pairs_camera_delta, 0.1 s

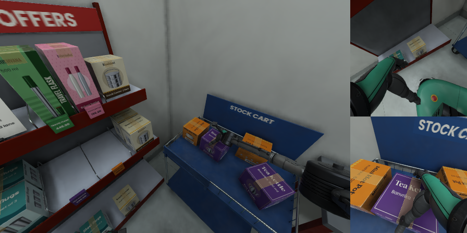R 279 152 805, -31 49 82, 73 -42 53, 96, tips 15 -37 106, 21 130 107, 4 130 108, -13 131 104, -30 125 84. L -257 595 540, 31 78 55, 71 20 -68, 96, tips 15 12 123, 21 -106 124, 4 -106 125, -12 -107 122, -28 -104 102. Base. Head 0 36. Camera 1427, 0 -79 -61

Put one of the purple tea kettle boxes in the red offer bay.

R: position x=+0 y=+6 z=+3 thumb thumb_x=+0 thumb_y=+0 thumb_z=+0 index index_x=+0 index_y=+0 index_z=-1 middle middle_x=+0 middle_y=+0 middle_z=+0 ring ring_x=+0 ring_y=+0 ring_z=+0 little little_x=-1 little_y=+1 little_z=-2 | L: position x=+0 y=+0 z=+0 | base forward=+0 left=+0 turn_left=+0.0
